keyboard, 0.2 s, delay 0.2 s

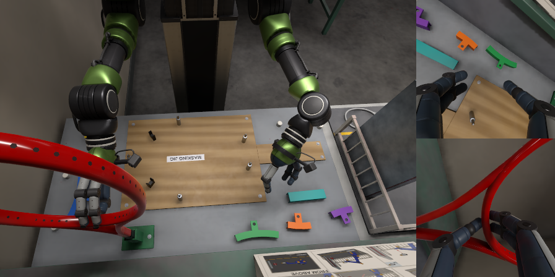R -209 480 73, 8 0 -100, 0 -100 0, 7, tips 0 -12 145, 12 12 146, -12 12 146. L 221 674 204, 1 88 -47, -86 -23 -46, 60, tips 0 39 145, 12 -38 147, -12 -38 147. Base. Camera 825, 2 89 46, 100 -2 0

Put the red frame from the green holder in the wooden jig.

R> r16 x7
